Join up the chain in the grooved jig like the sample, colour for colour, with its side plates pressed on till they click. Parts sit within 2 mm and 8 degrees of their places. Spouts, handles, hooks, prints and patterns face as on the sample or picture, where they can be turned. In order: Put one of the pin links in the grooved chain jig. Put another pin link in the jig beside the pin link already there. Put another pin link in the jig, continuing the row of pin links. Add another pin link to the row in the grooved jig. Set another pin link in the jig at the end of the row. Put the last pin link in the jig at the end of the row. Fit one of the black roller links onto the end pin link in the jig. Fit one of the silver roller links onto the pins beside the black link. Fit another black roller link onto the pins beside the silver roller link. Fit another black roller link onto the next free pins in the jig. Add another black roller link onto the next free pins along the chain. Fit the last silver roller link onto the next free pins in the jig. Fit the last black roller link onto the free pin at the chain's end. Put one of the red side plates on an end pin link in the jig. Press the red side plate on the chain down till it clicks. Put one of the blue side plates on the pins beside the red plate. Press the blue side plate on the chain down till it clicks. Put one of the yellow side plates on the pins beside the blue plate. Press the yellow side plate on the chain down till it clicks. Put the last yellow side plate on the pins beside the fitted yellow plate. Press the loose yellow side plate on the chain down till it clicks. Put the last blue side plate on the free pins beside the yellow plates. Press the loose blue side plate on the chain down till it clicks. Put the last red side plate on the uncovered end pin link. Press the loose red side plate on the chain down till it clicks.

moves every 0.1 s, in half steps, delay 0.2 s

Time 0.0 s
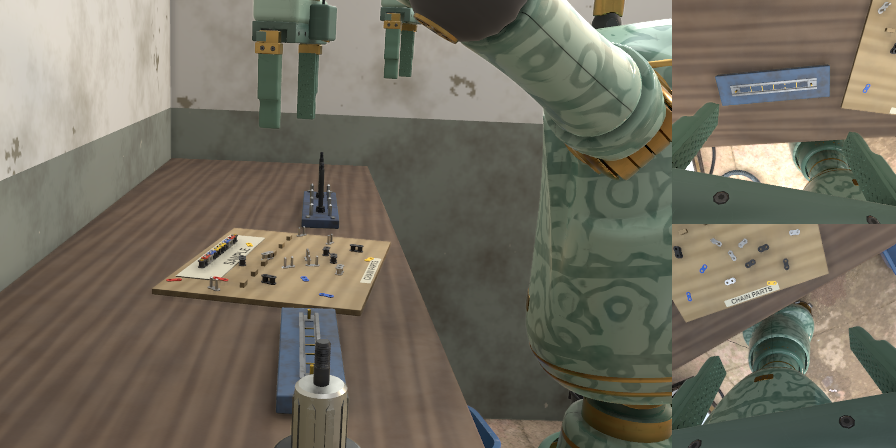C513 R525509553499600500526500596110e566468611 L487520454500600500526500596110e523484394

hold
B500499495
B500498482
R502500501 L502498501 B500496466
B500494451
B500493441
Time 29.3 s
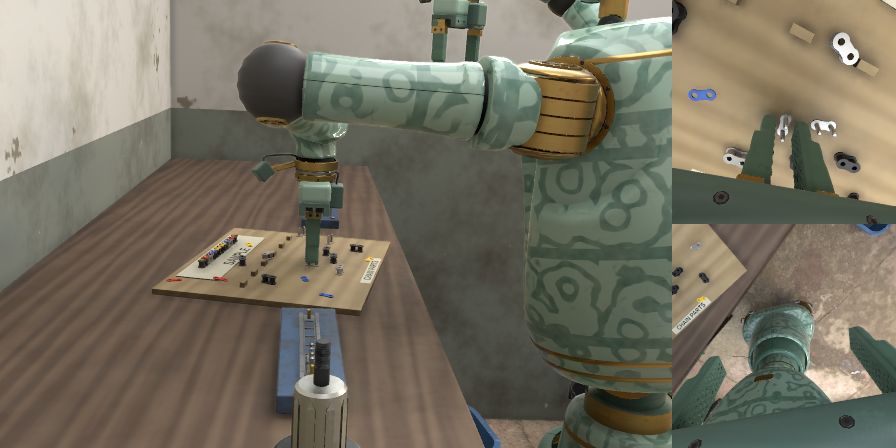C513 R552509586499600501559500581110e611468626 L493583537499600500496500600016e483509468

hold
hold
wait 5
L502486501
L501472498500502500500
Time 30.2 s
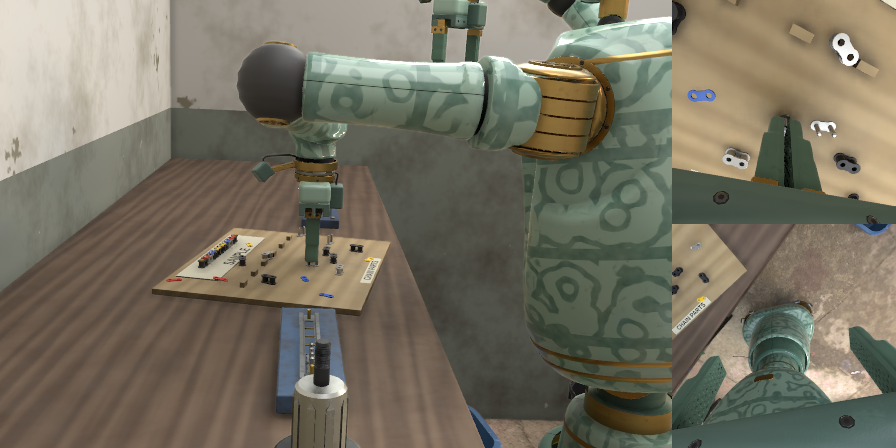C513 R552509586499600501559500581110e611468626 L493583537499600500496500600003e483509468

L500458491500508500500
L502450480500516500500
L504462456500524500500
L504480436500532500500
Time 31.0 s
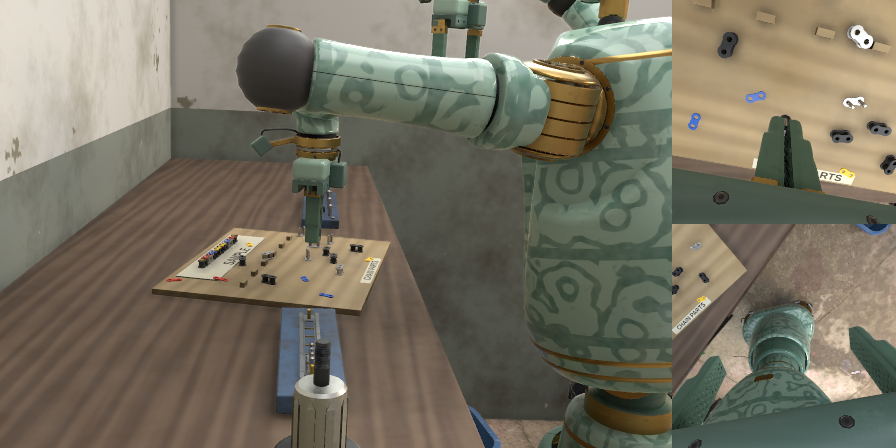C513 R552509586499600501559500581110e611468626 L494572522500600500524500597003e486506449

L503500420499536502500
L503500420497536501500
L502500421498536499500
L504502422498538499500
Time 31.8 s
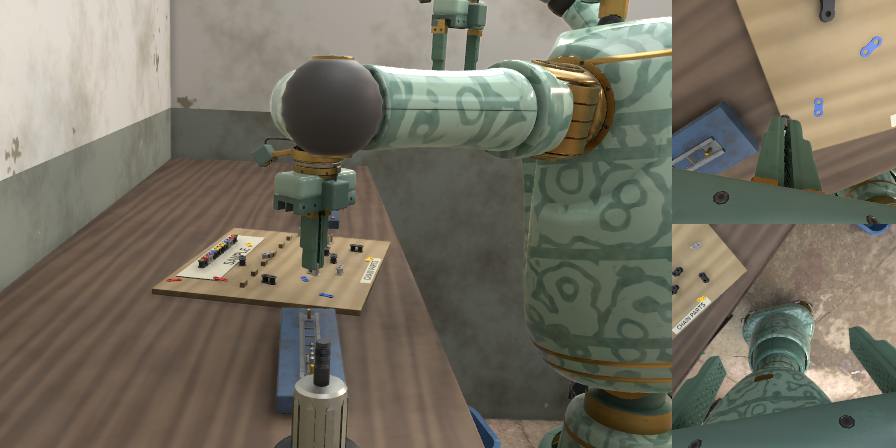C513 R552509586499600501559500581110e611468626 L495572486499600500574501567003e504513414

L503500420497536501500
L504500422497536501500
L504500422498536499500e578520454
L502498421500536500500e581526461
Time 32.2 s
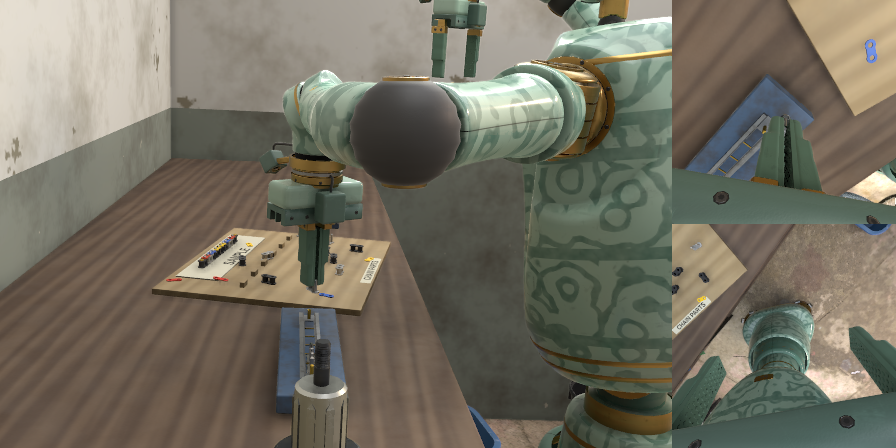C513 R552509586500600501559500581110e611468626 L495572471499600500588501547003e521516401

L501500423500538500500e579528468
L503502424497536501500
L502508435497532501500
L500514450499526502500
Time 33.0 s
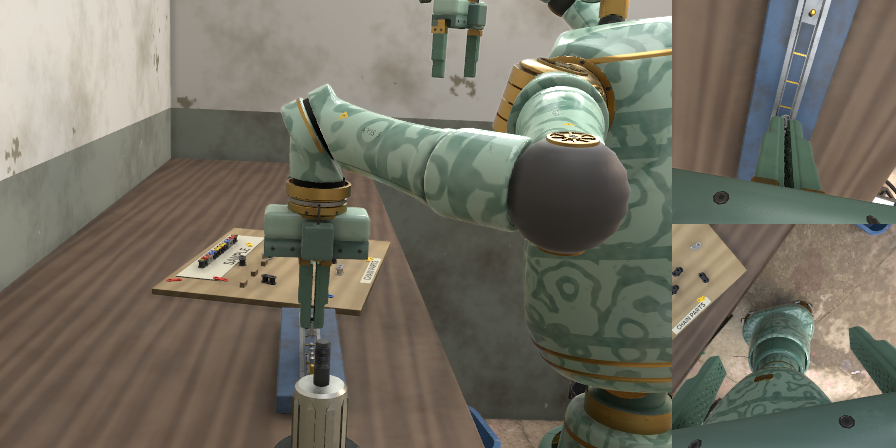C513 R553508586499600501559500581110e611468626 L496577445500600500600500505003e546524392

hold
hold
L500506500
L499510502
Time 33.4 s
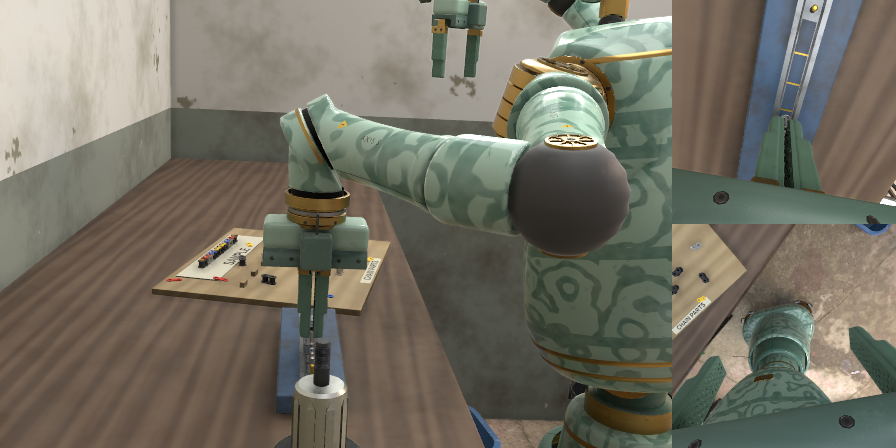C513 R552508586499600501559500581110e611468626 L496577445499600500600501506003e546524392

L500508500e501510503
L500506500
L501504498
L505502496
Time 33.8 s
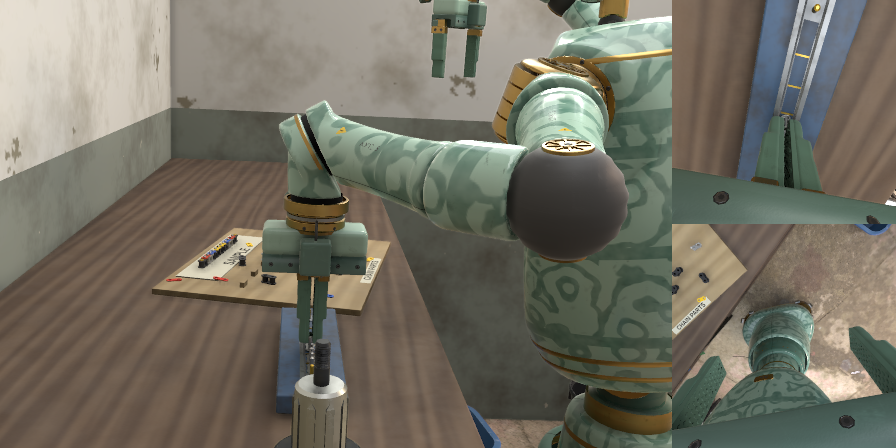C513 R553508586499600501559500581110e611468626 L496579445499600500600501506003e546526392

hold
hold
hold
L503500499500500500513
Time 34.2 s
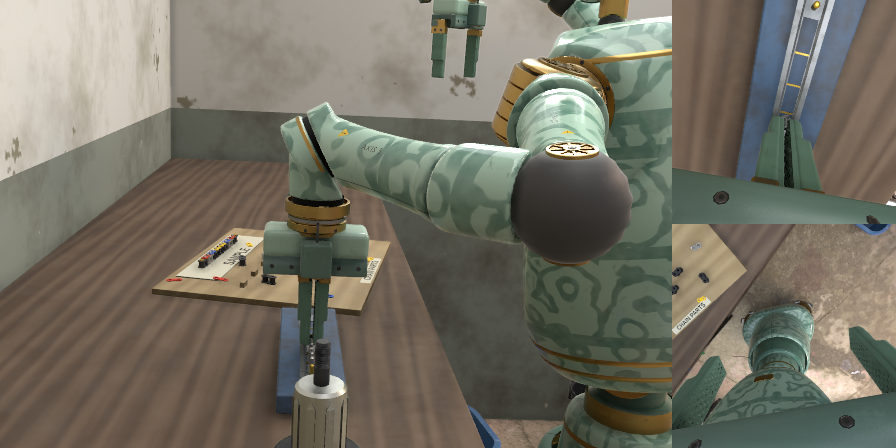C513 R552509586500600501559500581110e611468626 L496579445499600500600501505003e546526392

hold
hold
hold
hold
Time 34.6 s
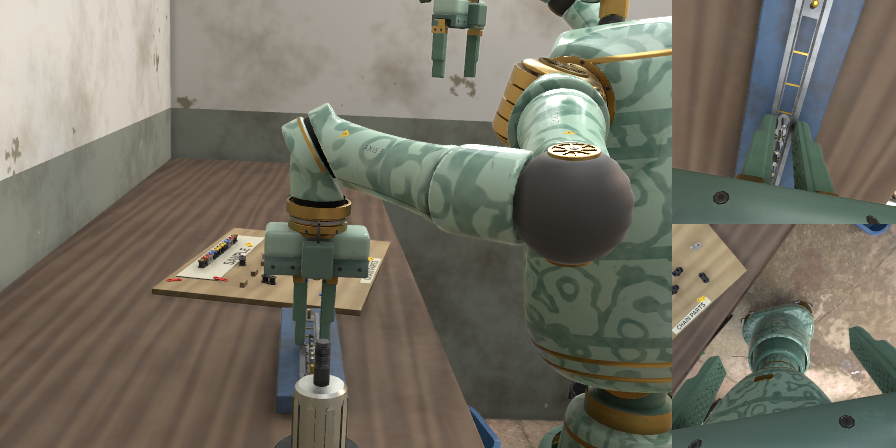C513 R552509586499600501559500581110e611468626 L496579445499600500600501506016e547526392

hold
L500486500
L501474503
L500474521
L498482545500498500500
L496490573e420480520
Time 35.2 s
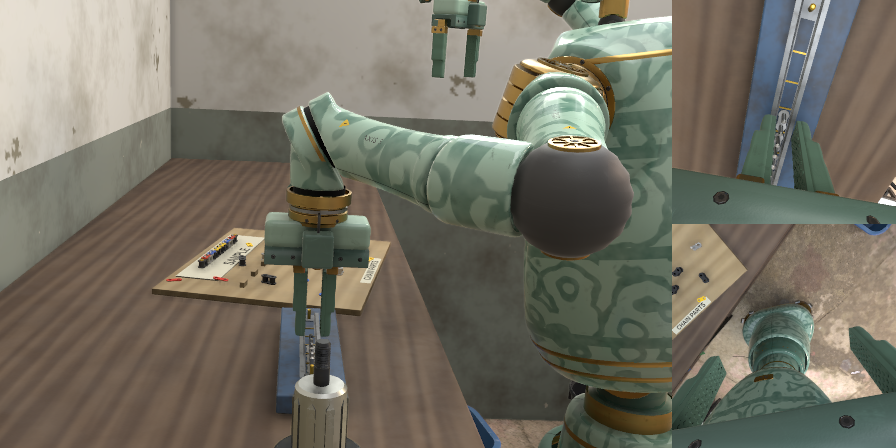C513 R553508586499600501559500581110e611468626 L496575448499600500600501506016e545524392

L495496596501498498500e398476535
L495498607501496498500e385470551
L497500613e382470565
L496500614500498500500e386468578
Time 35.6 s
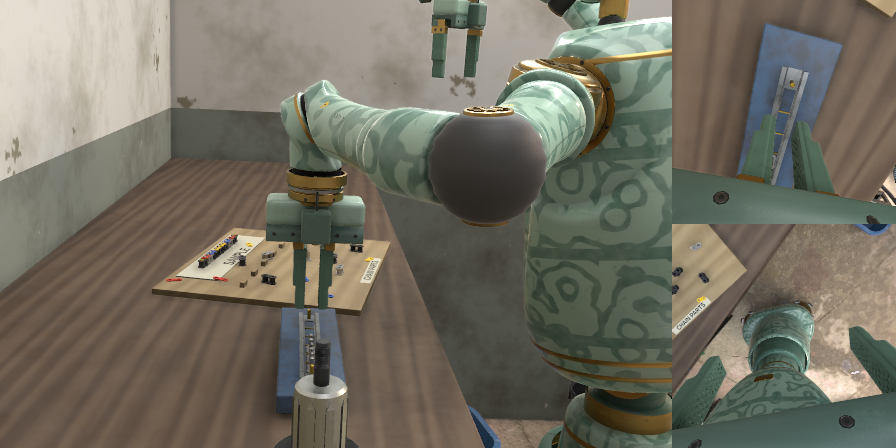C513 R552509586499600501559500581110e611468626 L495574466500600500600500508016e524518399

L494498613502498501500e393468589
L495498612502496501500
L495498612
L494498613502496501500
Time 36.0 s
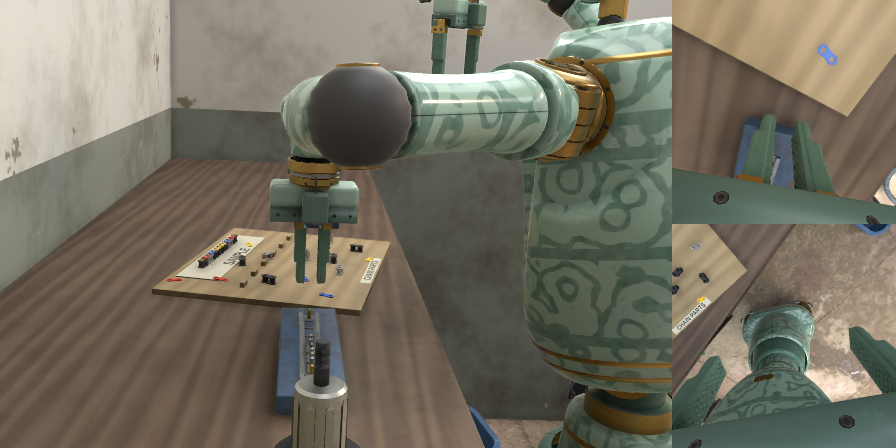C513 R552509586500600501559500581110e611468626 L494574490500600499600500510016e500511419

L494498613502496501500
L494498613
L494498613503496499500
L494498613
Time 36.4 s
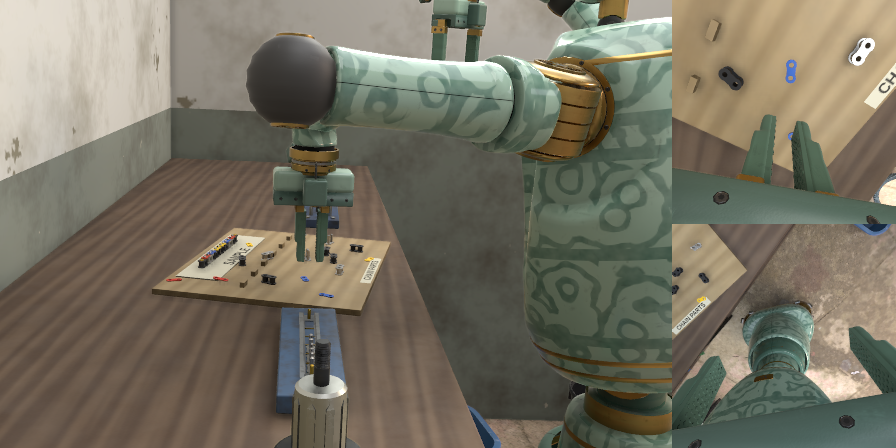C513 R552509586500600501559500581110e611468626 L493574518500600499599500512016e487506444

L495498612502498501500
L494500602502498501500
L495506587502496501500
L497514555
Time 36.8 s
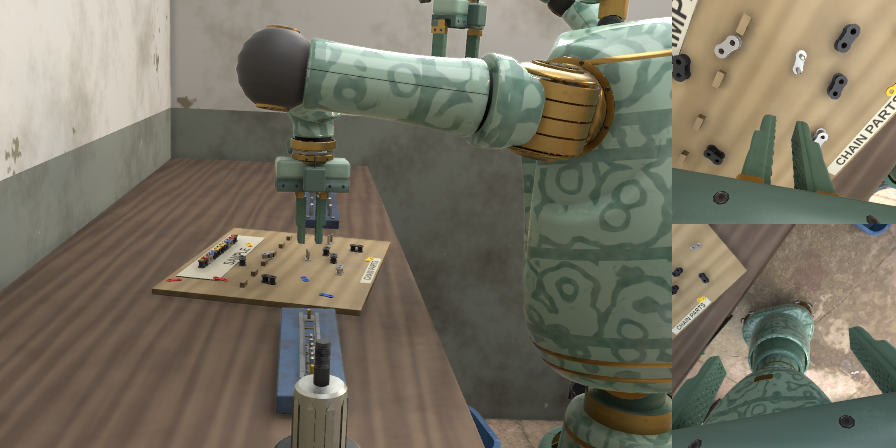C513 R552509586499600501559500581110e611468626 L492575541500600499599500515016e483505468

L497518526
L496512507
hold
hold
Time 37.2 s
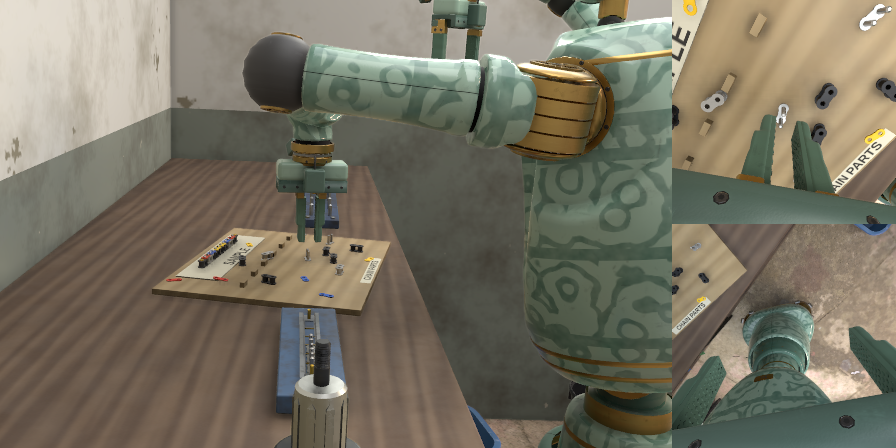C513 R552509586499600501559500581110e611468626 L491578546500600500599500516016e484507476

hold
L500508500
L500518500
L500520500
L500516500
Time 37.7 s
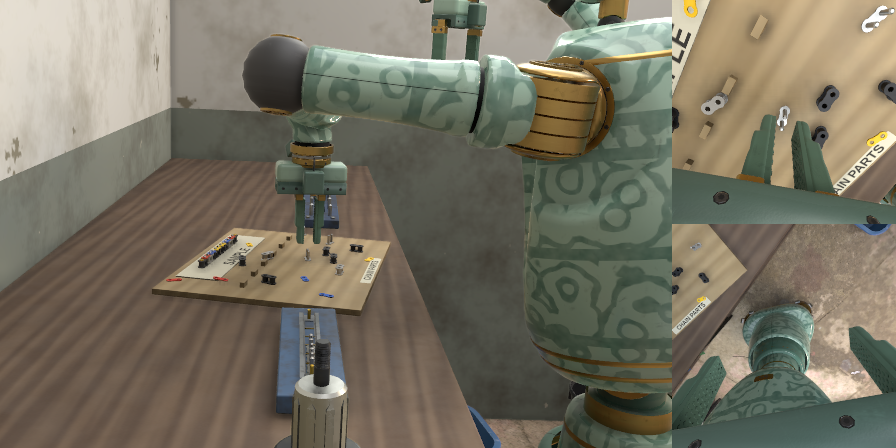C513 R552509586499600501559500581110e611468626 L491579546500600500599500516016e483508476

L501510498
L501506498
hold
hold
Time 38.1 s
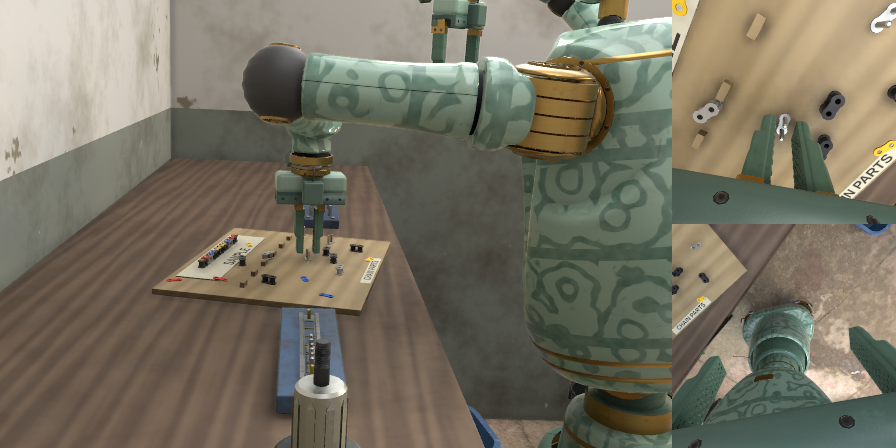C513 R552509586499600501559500581110e611468626 L491582546500600500599500516016e483510476

L500498500500500500484
hold
hold
hold
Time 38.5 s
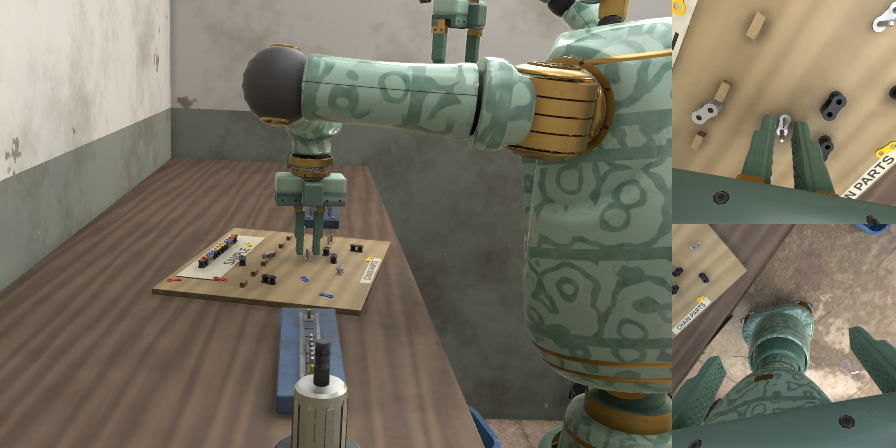C513 R552509586499600501559500581110e611468626 L491583546500600500599500516003e483510477

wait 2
L501486498
L502470497
L502454485500502500500
L503448465
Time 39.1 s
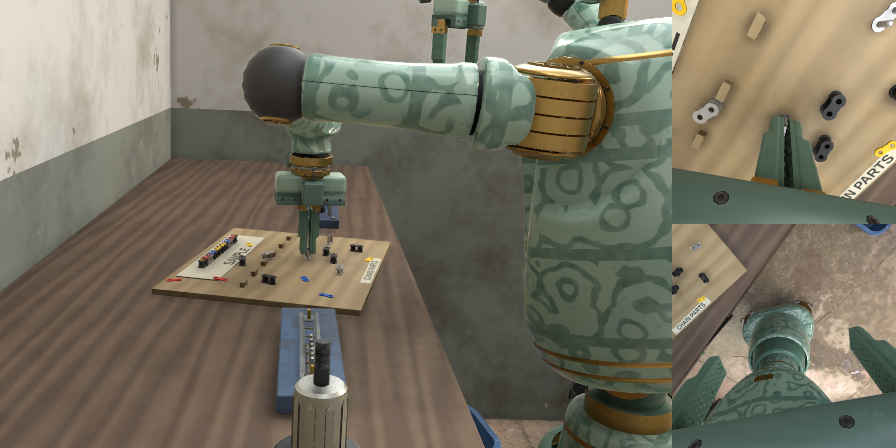C513 R552509586500600501559500581110e611468626 L491580546499600500599501516003e483508476

L505464434500502500500
L506484407500502500500
L506496391498504499500
L506500387498504499500
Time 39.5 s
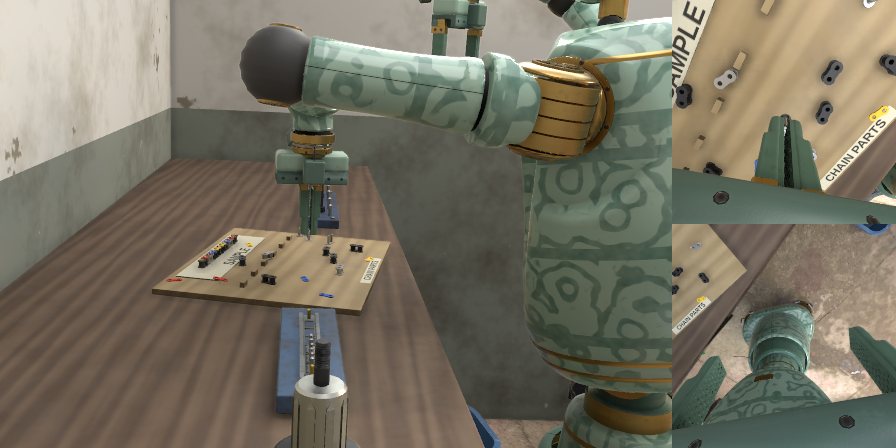C513 R553509586499600500559500581110e611468626 L492572536499600501599501514003e484504462

L507502385498504499500
L507500385
L507500385497502501500
L506500387497504501500
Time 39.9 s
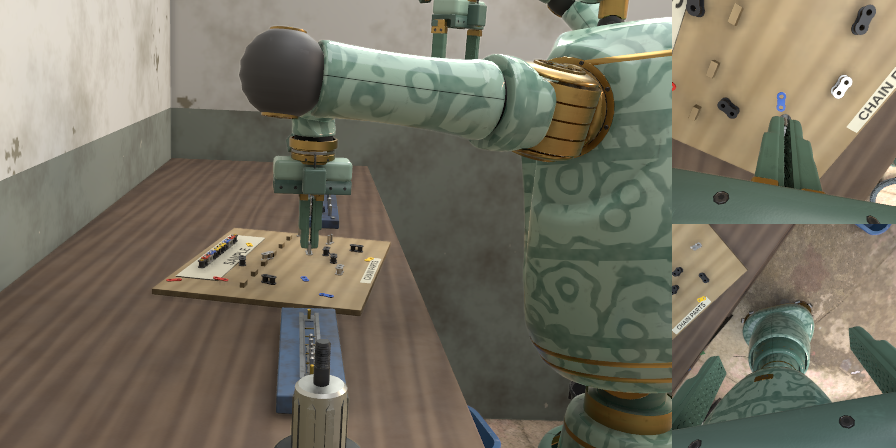C513 R552509586499600500559500581110e611468626 L493572508499600501599500511003e490507436

L506502387498504499500
L506502387
L506500387498504499500
L506500387
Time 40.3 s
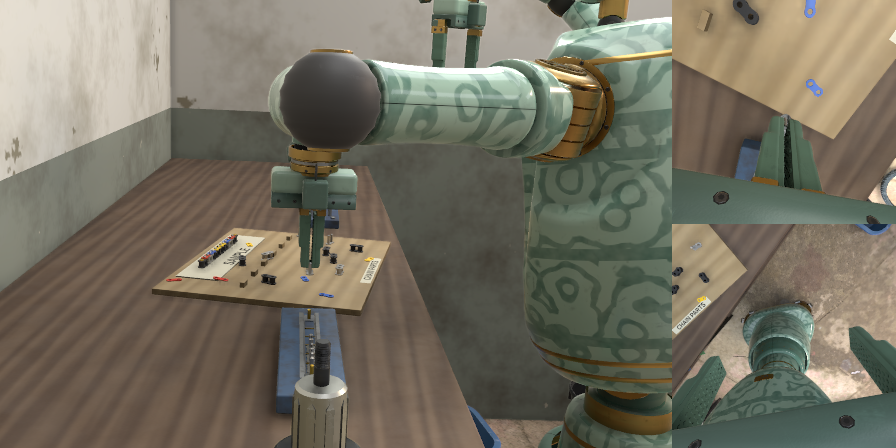C513 R552509586500600500559500581110e611468626 L494572484499600501600501509003e506513412

L506500387499504502500e617538430
L506502391e616542443
L506508412498502499500e591534464
L504516436
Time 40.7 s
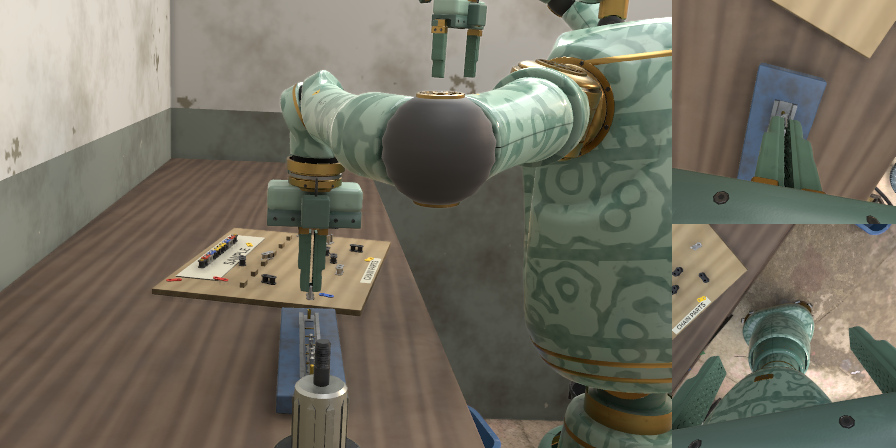C513 R552509586500600500559500581110e611468626 L495572463499600501600501506003e531521396

L502524464
L501526487
L499516497
hold
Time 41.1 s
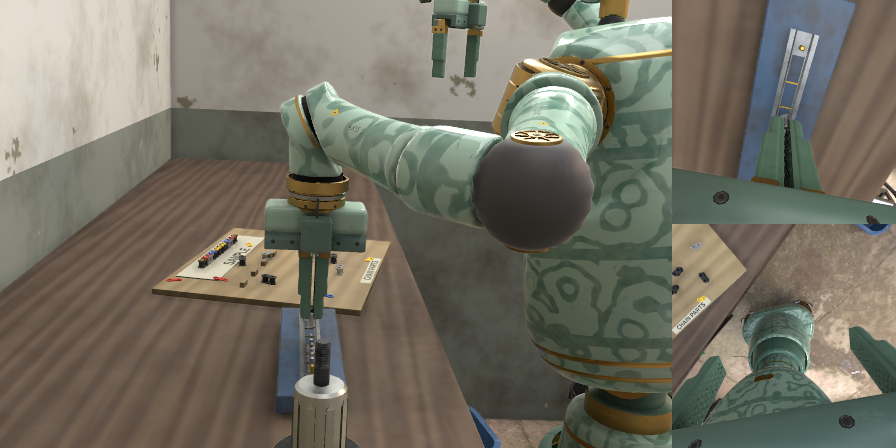C513 R552509586500600501559500581110e611468626 L496577451500600500600500506003e540524394

hold
hold
L500504500
L499508502
L499508502
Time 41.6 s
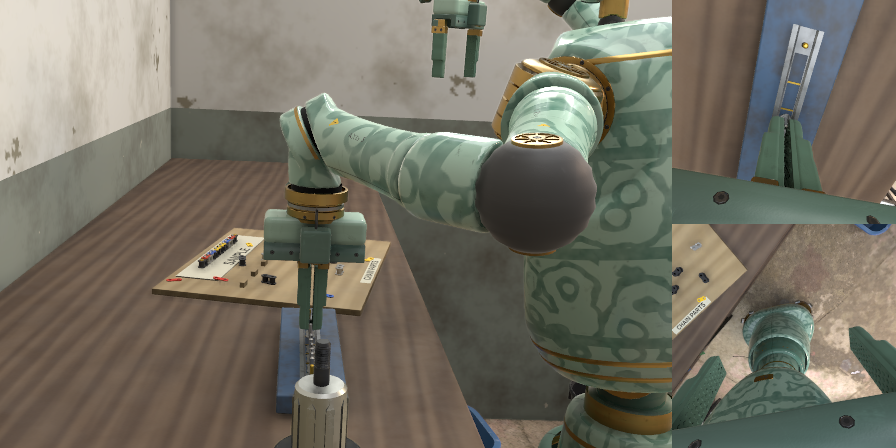C513 R552509586499600501559500581110e611468626 L496577451500600500600500506003e540524394

L500506500
L504504497
L505502496
hold
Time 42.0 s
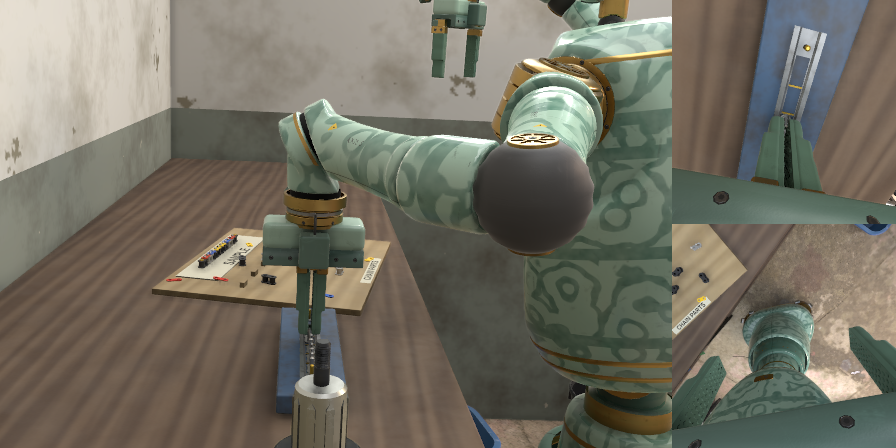C513 R553508586499600501559500581110e611468626 L495579451499600500600501506003e540525394

hold
L503500499
hold
L503500499500500500513
hold
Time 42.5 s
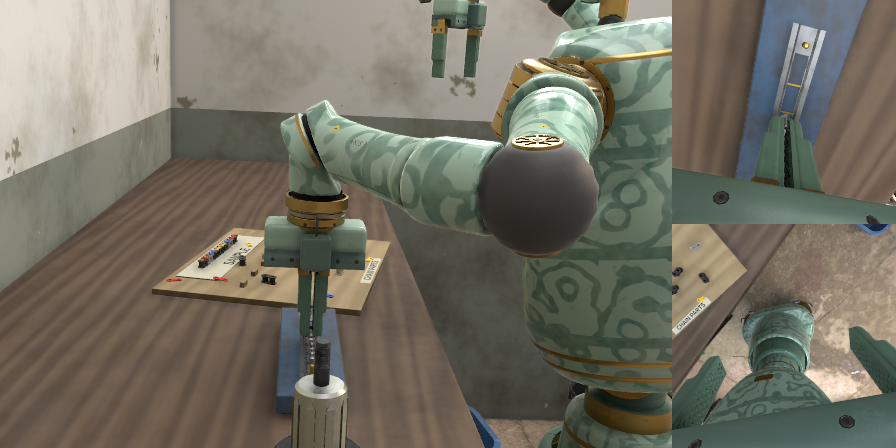C513 R552509586500600501559500581110e611468626 L496579451499600500600501506003e540525393

hold
hold
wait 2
L500486500e500504500
L501474503500502500500
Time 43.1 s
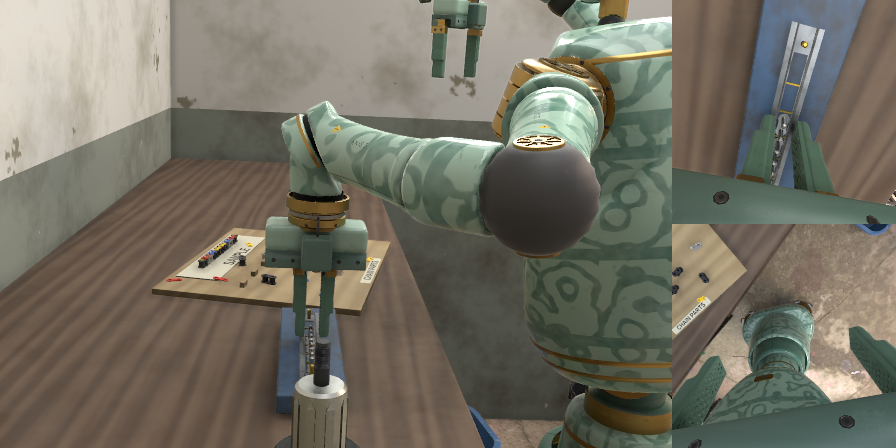C513 R552509586499600501559500581110e611468626 L496579451499600500600501506016e541525393

L503476520500504500500
L502482542500504500500
L502490570500508500500
L505496594500510500500
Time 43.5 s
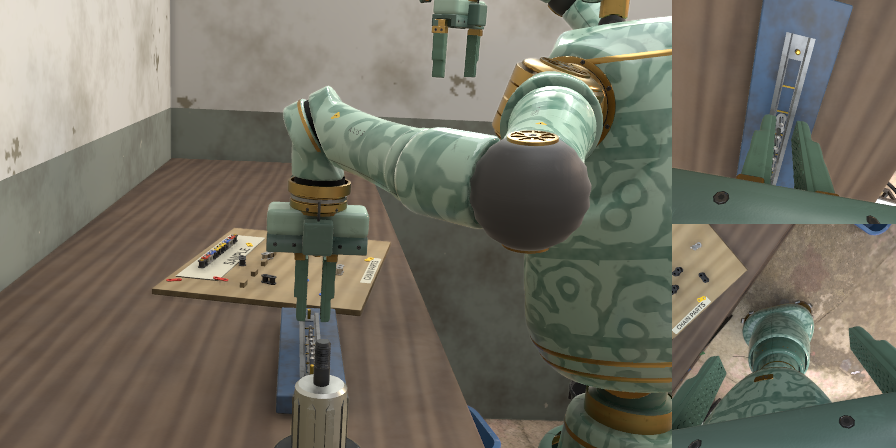C513 R553508586499600501559500581110e611468626 L496574457499600500600501503016e536523395

L505500606500512500500
L503500609500512500500
L505498610501512498500
L505498610501512498500
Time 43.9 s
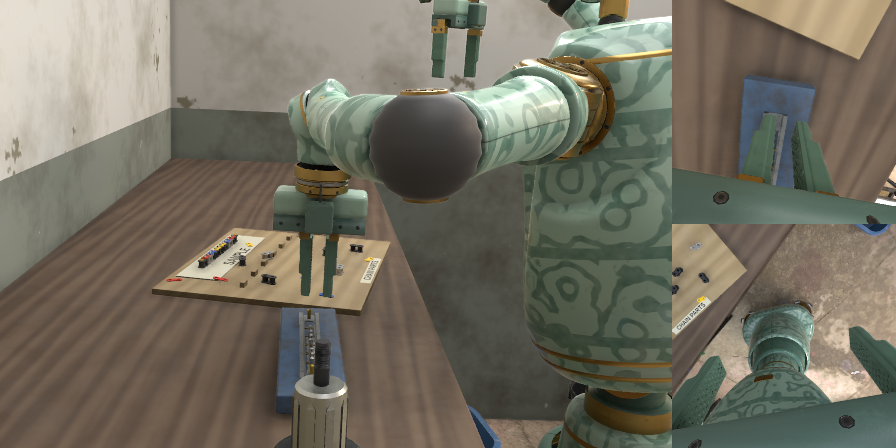C513 R552509586499600501559500581110e611468626 L497574480499600499600501494016e512515407

L505498610502512501500e413460607
L505498610502512501500
L503498609502512501500
L505500610503512499500
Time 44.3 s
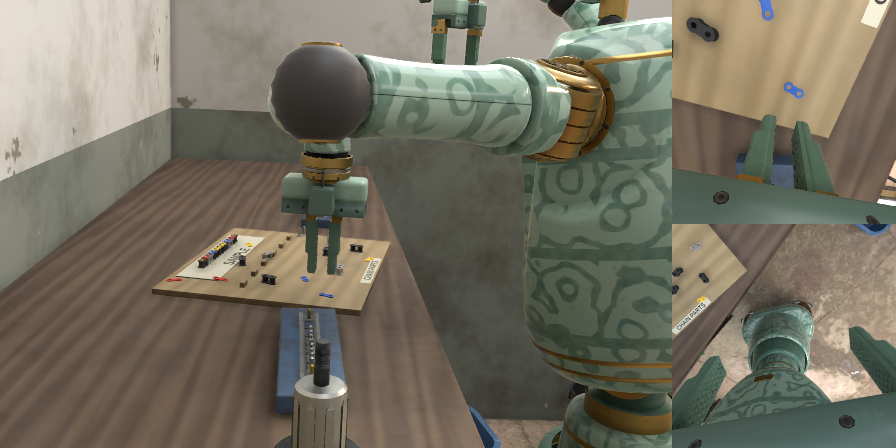C513 R552509586499600501559500581110e611468626 L498574504499600499599500485016e493507430

L503498609502512501500
L503498609502512501500
L504498612502512501500
L502498611502512501500
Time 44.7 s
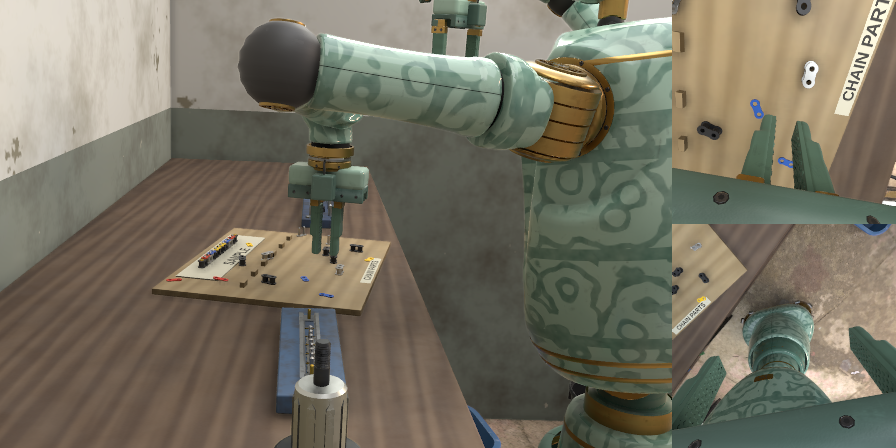C513 R552509586500600501559500581110e611468626 L499574528499600499597500476016e484503456

L502498611502512501500
L503498609503512499500
L503498609503512499500
L502498608502512501500
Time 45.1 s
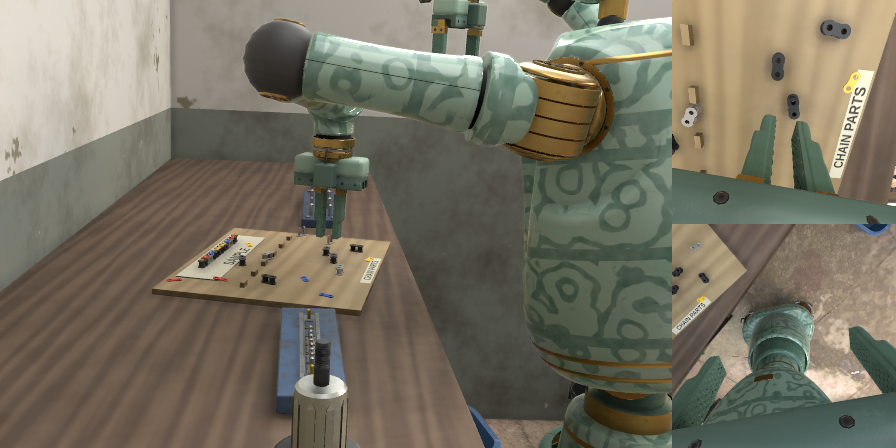C513 R552509586500600501559500581110e611468626 L500574549500600499595500468016e485503481

L502502599502510501500
L502506583502508501500
L500512550503506502500
L499516522503504502500
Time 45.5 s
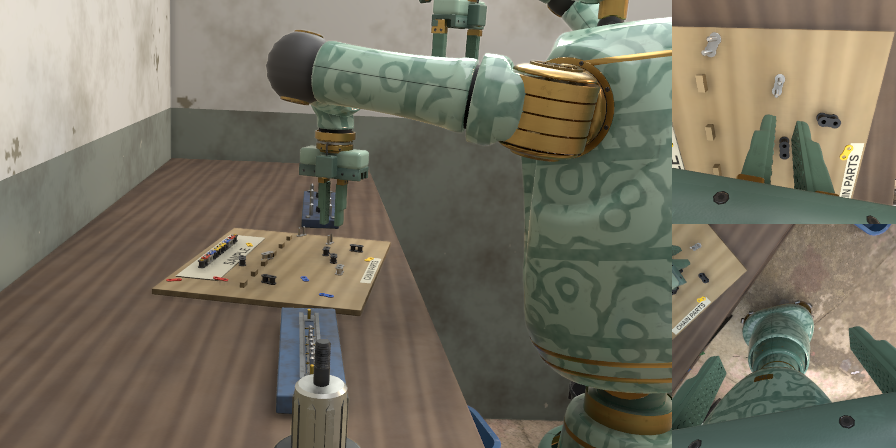C513 R552509586500600501559500581110e611468626 L501576572500600499592500461016e490506501

L497512505
L497504501
hold
hold
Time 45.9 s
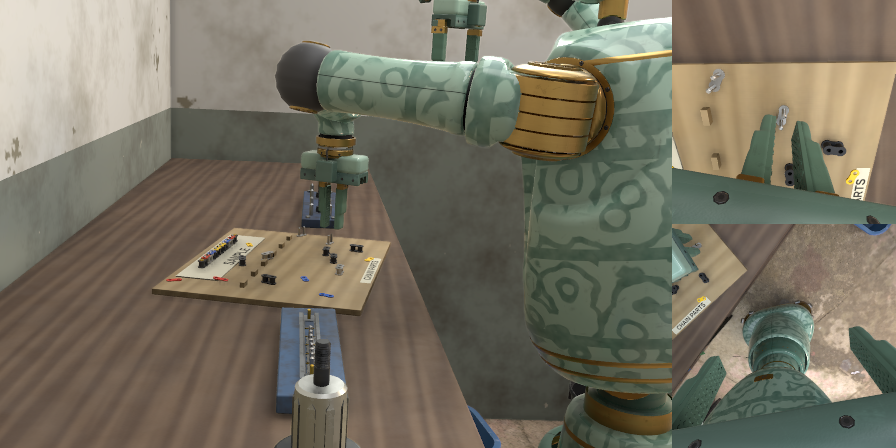C513 R552509586499600501559500581110e611468626 L500578573499600500591501460016e491509503

L500508500
L500518500
L500522500
L500518500
L501510498
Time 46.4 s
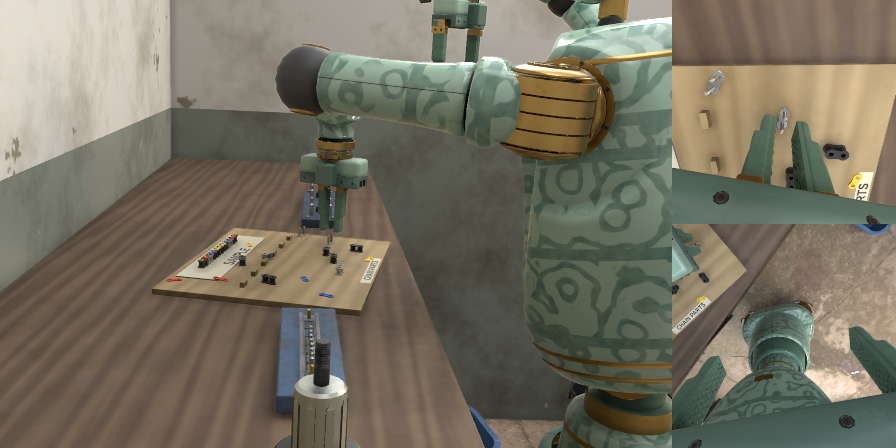C513 R552509586499600501559500581110e611468626 L500581573499600500591501460016e491511503

L501504498
hold
hold
L500498500500498500484
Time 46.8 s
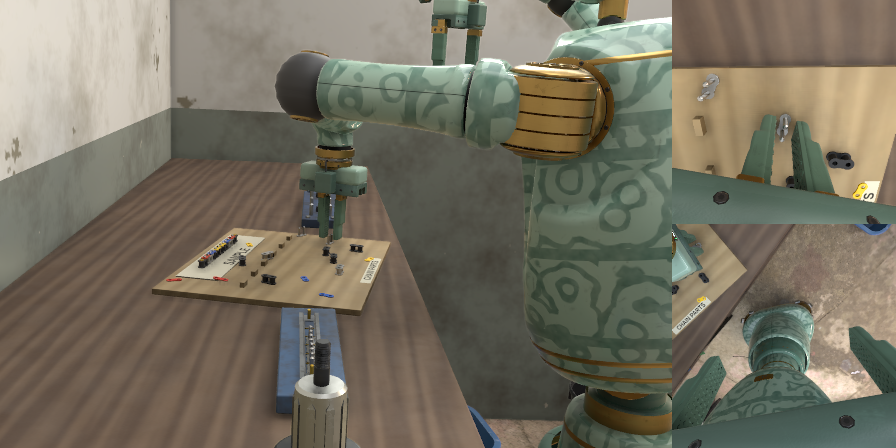C513 R552509586499600501559500581110e611468626 L500583573499600500591501460016e491512503

hold
hold
hold
hold
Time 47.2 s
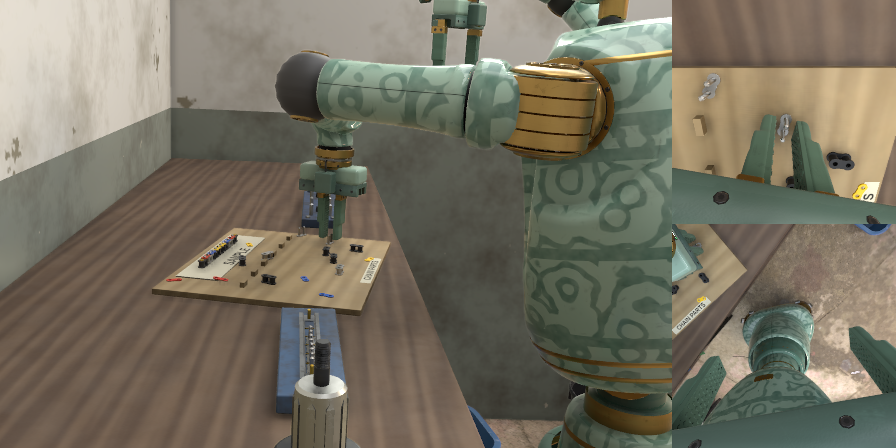C513 R552509586499600501559500581110e611468626 L500583573499600500592501460004e491512503

L503500499
hold
hold
hold
hold
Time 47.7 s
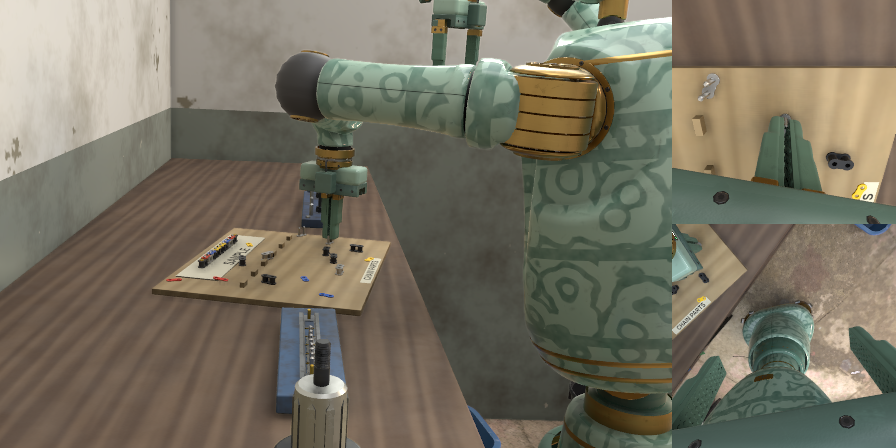C513 R552509586499600501559500581110e611468626 L500583573499600500592501460003e491512503

L501486498
L500472496
L500456479500496500500
L498448458500492500500
L496462429498490499500
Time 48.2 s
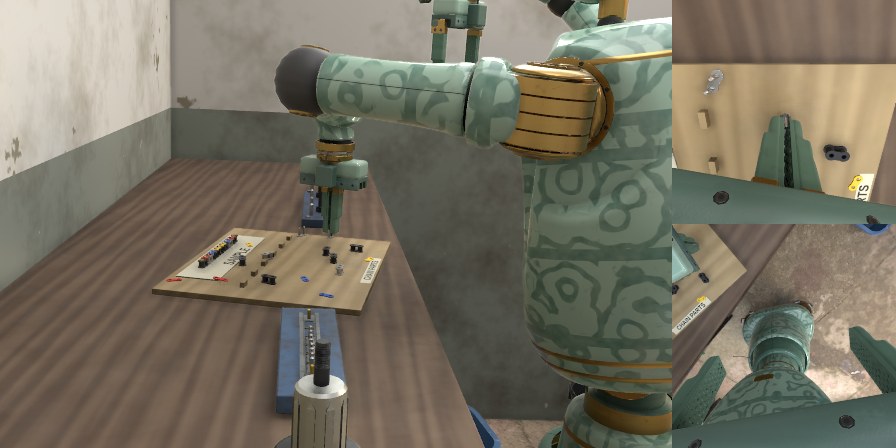C513 R552509586499600501559500581110e611468626 L500577572499600500592501461003e490508501

L495482406498488499500
L495494394498488499500
L497498391498488499500
L498500389498488499500
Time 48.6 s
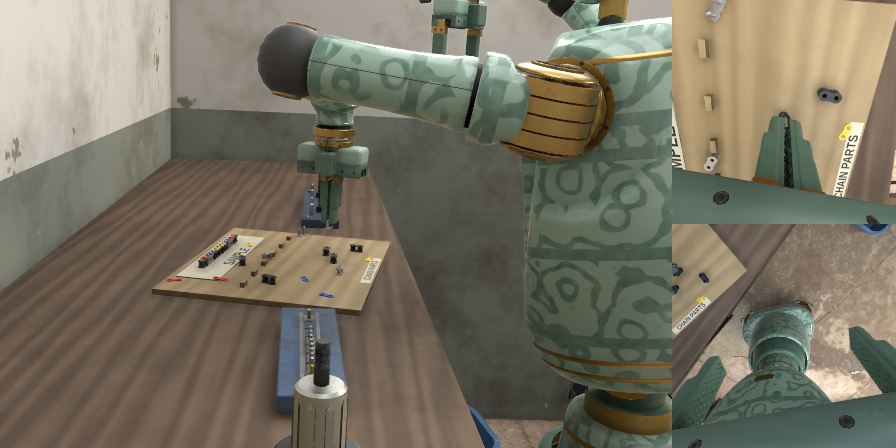C513 R552509586499600501559500581110e611468626 L499572553499600501595501469003e485503484

L498500389498488499500
L496500388498488499500
L495500390498488499500
L495500390498488499500
